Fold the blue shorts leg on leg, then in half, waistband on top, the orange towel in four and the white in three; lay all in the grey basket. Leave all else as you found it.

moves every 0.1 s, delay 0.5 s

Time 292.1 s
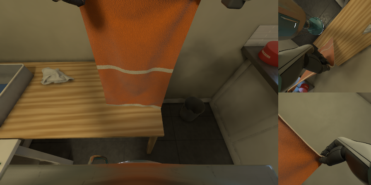C554 R535522341486574565485433573000t516538625i522550625m503546625e617508272 L462522341511547588485413548000t514462625i522453625m503450625e396497282 E500554

Re498513500 Le506513501
Re498511500 Le505511501
Re498509500 L500500500e504508500
R500501500e499507500 L500501500e503506500
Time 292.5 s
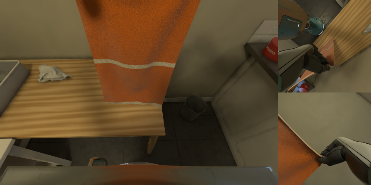C554 R535513340486575565485433573000t516538625i522550625m503546625e616504269 L462513339511547588485413548000t514462625i522453625m503450625e398493281 E500554

Re499506501 Le502505500
L500501500
hold
hold
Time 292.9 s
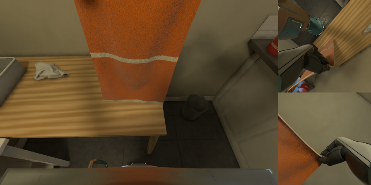C554 R535505338486574565485433573000t516538625i522550625m503546625e615501267 L462505338511547588485413548000t514462625i522453625m503450625e400490279 E500554

hold
hold
hold
hold
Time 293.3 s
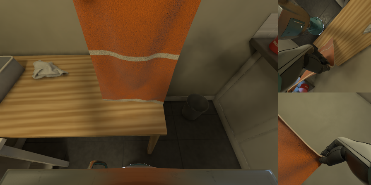C554 R535502337486574565485433573000t516538625i522550625m503546625e615501267 L462502337511547588485413548000t514462625i522453625m503450625e401490279 E500554

hold
hold
hold
hold
hold
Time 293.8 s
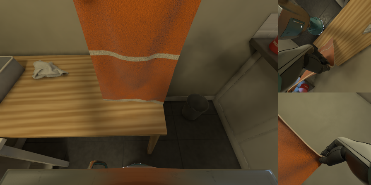C554 R535502337486574565485433573000t516538625i522550625m503546625e615501267 L462502337511547588485413548000t514462625i522453625m503450625e401490279 E500554

R501502499499500500500 L500503499
R501505499498500500500 L501506498
R502507498497500500500 L502509497
R502509498497500500500 L502511497
R502510497497500500500 L502513497
R502511497 L502513496
R502511497498500500500 L503514496
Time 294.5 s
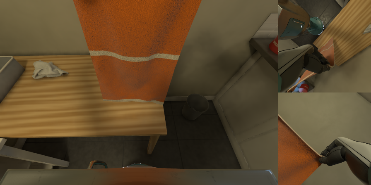C554 R536503337486575565485434574000t516538625i522550625m503546625e615501267 L462503337511547588485413548000t514462625i522453625m503450625e401490279 E500554

R503512496497500500500 L503515496
R503512496497500500500 L503517496
R503512497497500500500 L503517495
R502512497497500500500 L503516495
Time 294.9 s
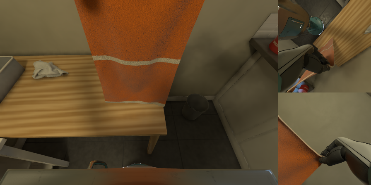C554 R536507336486578561485437576000t516538625i522550625m503546625e616502267 L463508335511546588485413548000t514462625i522453625m503450625e400492279 E500554

R502512496497500500500 L503515496
R503511497497500500500 L502514496
R503511497 L502514496
R502510497497500500500 L502513496
